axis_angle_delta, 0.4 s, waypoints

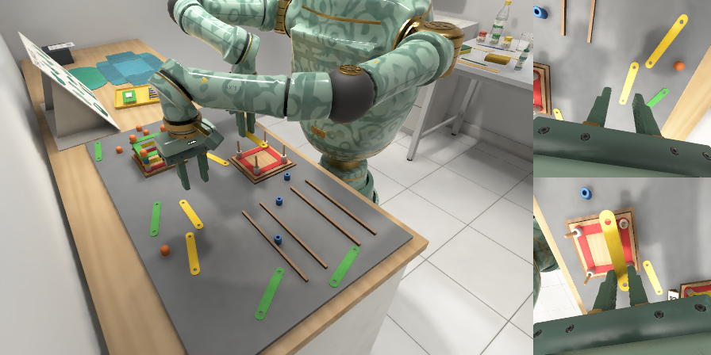R 401 -31 120, 0 0 -100, 100 0 0, 17. L 605 65 121, 0 -1 -100, 100 -3 0, 33. Base. Camera 806 579 550, -47 -62 -63, -78 62 -2

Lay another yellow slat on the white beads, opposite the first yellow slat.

right position: -0.1 0.0 0.0; gripper: 1.0
left position: 0.0 0.0 0.0
base: 1.8 1.2 -3.1
